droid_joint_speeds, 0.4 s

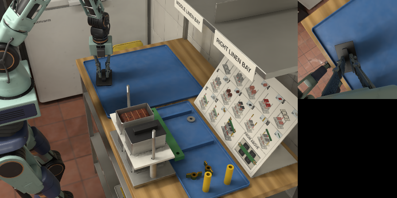R joints 4 36 29 124 -29 24 -26, 405 172 39, 2 10 -99, 96 -29 -1, 17. Torso joints 421. Base. Camera 102 -1122 970, 29 72 -64, 93 -37 0

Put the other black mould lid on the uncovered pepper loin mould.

[0.47, -0.44, 0.27, 0.04, 0.42, 0.36, -0.14, 0.92, 0.000, 0.000, 0.000, 0.000]
